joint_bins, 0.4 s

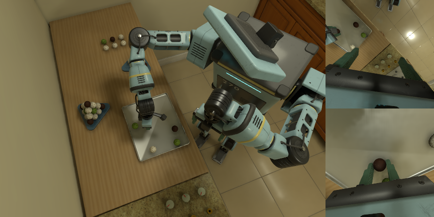R joints -53 129 52 107 94 -64 105, 466 -300 28, 1 -1 -100, 80 60 0, 34. L joints 122 7 -67 85 101 -115 83, 431 -3 325, 0 0 -100, 0 100 0, 110. Torso joints 460. Base. Camera 813 77 1151, -37 -29 -88, -62 79 -1

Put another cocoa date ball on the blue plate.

139 120 128 134 133 119 122 73 128 128 128 128 128 128 128 255 128 128 128 128
